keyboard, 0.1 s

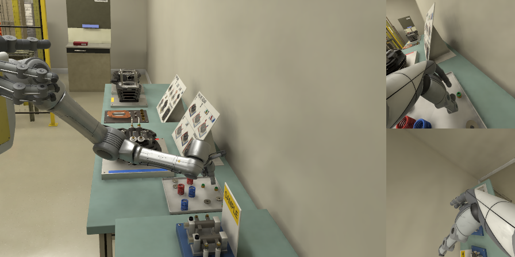R -237 117 611, 91 5 41, 36 40 -84, 104, tips 9 -10 133, 25 112 135, 7 113 135, -11 113 131. L 121 734 1379, 34 94 7, 11 3 -99, 10, tips 17 -33 122, 18 -70 124, 7 -47 80, -11 -43 71. Base. Camera 790, 2 35 94, 100 -5 0

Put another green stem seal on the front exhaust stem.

L> x1
